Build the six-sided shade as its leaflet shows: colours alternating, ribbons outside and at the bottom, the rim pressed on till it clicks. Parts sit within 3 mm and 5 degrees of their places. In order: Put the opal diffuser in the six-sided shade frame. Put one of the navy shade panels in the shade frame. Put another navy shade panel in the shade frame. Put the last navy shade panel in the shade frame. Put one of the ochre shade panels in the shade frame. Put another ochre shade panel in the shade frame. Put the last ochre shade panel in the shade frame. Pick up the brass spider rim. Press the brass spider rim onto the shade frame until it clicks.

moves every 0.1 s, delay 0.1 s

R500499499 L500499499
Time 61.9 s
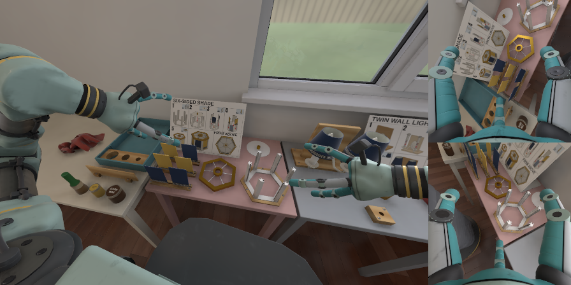C542 R564581305438558552577531556142t500418647i571541647m429541647e638583228 L461558330550568554563515424142t500582647i571459647m429459647e378562300

B501503504
B505510516
B509520531
B512530546
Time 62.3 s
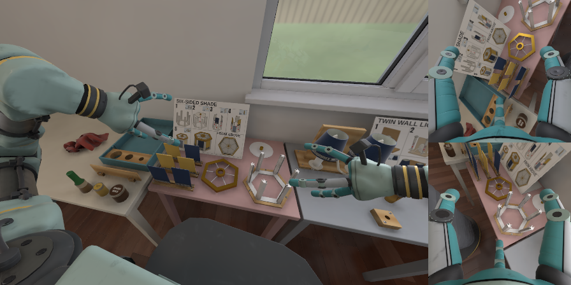C541 R562581307437558552576532557142t500418647i571541647m429541647e637583229 L458557331548568555564515425142t500582647i571459647m429459647e376562301

B515539558
B518544567
B518547571
B518548572
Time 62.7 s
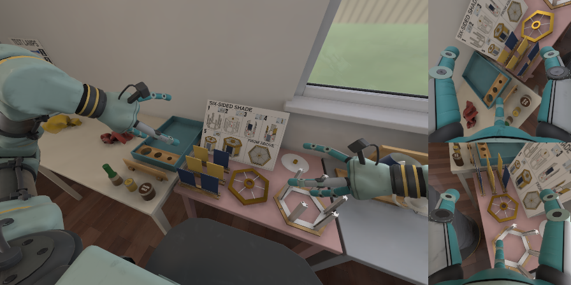C542 R561582314436558550575532558142t500418647i571541647m429541647e640583233 L457558336548568555565514426142t500582647i571459647m429459647e379562304

B517546569
B516541563
B514534553
B511526540
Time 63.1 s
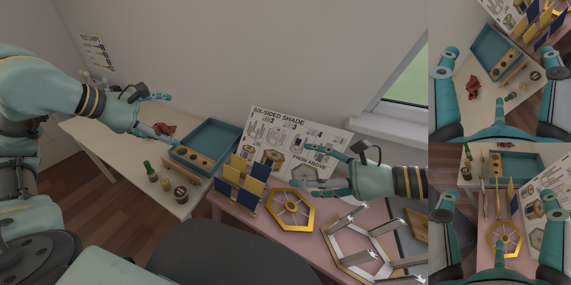C541 R562581314438559552576531557142t500418647i571541647m429541647e639583232 L458558337549568554564514424142t500582647i571459647m429459647e379562307

B506516524
hold
hold
hold
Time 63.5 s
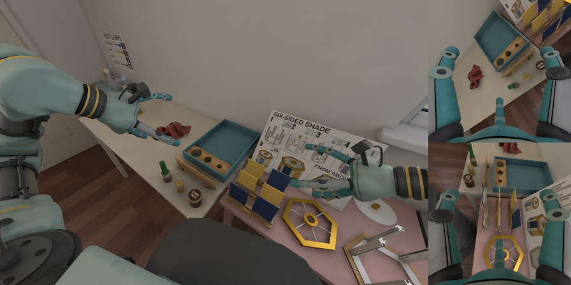C542 R567576308438559553577531555142t500418647i571541647m429541647e641578230 L464553334550568554563514423142t500582647i571459647m429459647e381557305

hold
hold
hold
hold
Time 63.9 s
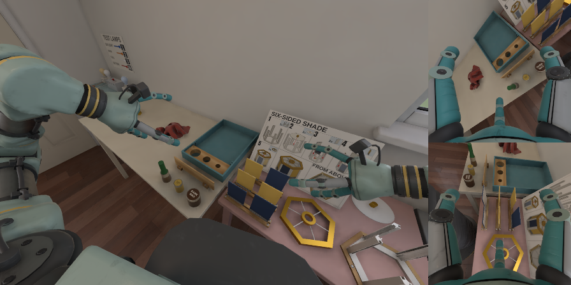C541 R563586309439558553578532555142t500418647i571541647m429541647e636588230 L460563336550568553562515423142t500582647i571459647m429459647e377567307

hold
hold
hold
hold
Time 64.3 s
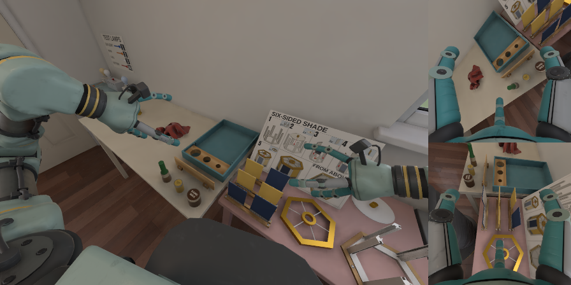C541 R563582311438558553577532555142t500418647i571541647m429541647e637583232 L461558337550568554562515423142t500582647i571459647m429459647e377562308

hold
R503500499497502501500t500506500i495497500m505497500
R507500498493506503500t500512500i490494500m510494500
R514502498488510505500t500511500i490494500m510494500
R519503498484514507500t500509499i491495499m509495499
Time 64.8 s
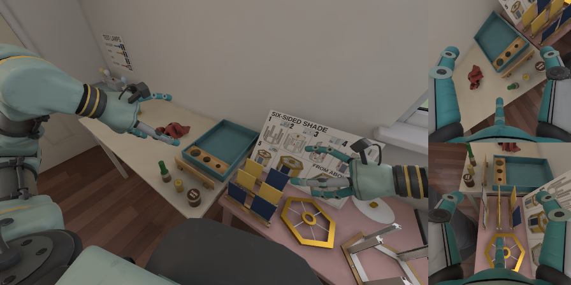C541 R565582310439560553578535551129t500427647i563536647m437536647e637583232 L461558337550568554562515423142t500582647i571459647m429459647e377562307

R525504498480518509500t500506500i491495500m509495500
R528505498477522510500t500505500i490495500m510495500
R530505497475524510500t500506500i490494500m510494500
R530506497475525510500t500507500i490494500m510494500
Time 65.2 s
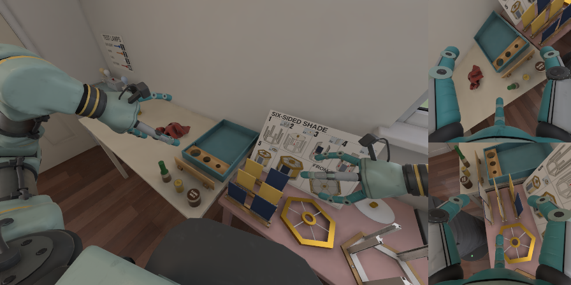C541 R573584310444566550582553521103t500437647i550529647m450529647e639580229 L461558337550568554562515423142t500582647i571459647m429459647e377562307

R530506497476526510500t500508500i490494500m510494500
R531506498476526509500t500508500i490494500m510494500
R530506498477527509500t500508500i490494500m510494500
R531506497477527509500t500508500i490494500m510494500
